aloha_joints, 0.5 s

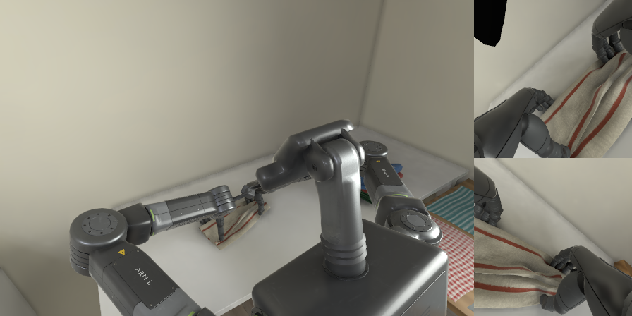R joints 106 46 -91 118 52 -81 80, 553 -156 16, 2 0 -100, 100 -7 2, 59, tips 15 13 124, 21 86 126, 4 89 125, -12 85 122, -27 87 109. L joints 121 21 -108 109 60 -72 92, 549 15 16, 2 1 -100, -100 7 -2, 84, tips 15 2 124, 21 -96 125, 4 -97 126, -13 -97 122, -27 -96 106. Torso joints 117. Base. Camera -58 285 675, 73 -45 -51, -55 -84 -5
[2.113, 0.371, -1.886, 1.905, 1.046, -1.252, 1.605, 0.87, 0.015, 0.002, 0.124, 0.021, -0.096, 0.125, 0.004, -0.097, 0.126, -0.013, -0.097, 0.122, -0.027, -0.096, 0.106, 1.854, 0.800, -1.597, 2.061, 0.911, -1.410, 1.396, 0.62, 0.015, 0.013, 0.124, 0.021, 0.086, 0.126, 0.004, 0.089, 0.125, -0.012, 0.085, 0.122, -0.027, 0.087, 0.109, 0.117, 0.000, 0.000, 0.000]

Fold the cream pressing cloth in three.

[2.114, 0.376, -1.884, 1.935, 1.037, -1.266, 1.628, 0.88, 0.015, 0.003, 0.125, 0.021, -0.097, 0.125, 0.004, -0.097, 0.125, -0.012, -0.097, 0.122, -0.028, -0.097, 0.106, 1.848, 0.808, -1.598, 2.092, 0.901, -1.423, 1.414, 0.59, 0.015, 0.012, 0.125, 0.021, 0.082, 0.126, 0.004, 0.084, 0.125, -0.012, 0.078, 0.122, -0.027, 0.081, 0.109, 0.116, 0.000, 0.000, 0.000]
